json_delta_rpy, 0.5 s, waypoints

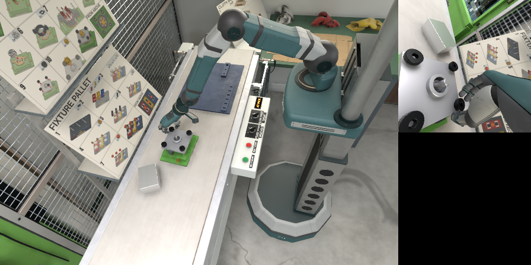R 642 181 97, 17 -22 -96, 79 61 0, 33, tips 16 22 125, 24 70 125, 6 71 125. Base. Camera 159 843 1077, 28 -54 -79, -94 -31 -12

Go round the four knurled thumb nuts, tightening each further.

{"arm": {"rotation": {"roll": -0.7, "pitch": -0.7, "yaw": 1.1}, "grip": 0.23, "thumb": {"thumb_x": -1.0, "thumb_y": 6.0, "thumb_z": 0.0}, "index": {"index_x": 0.0, "index_y": -5.0, "index_z": 0.0}, "middle": {"middle_x": 1.0, "middle_y": -5.0, "middle_z": 0.0}}, "base": {"forward": 0.1, "left": 0.0, "turn_left": 0.0}}
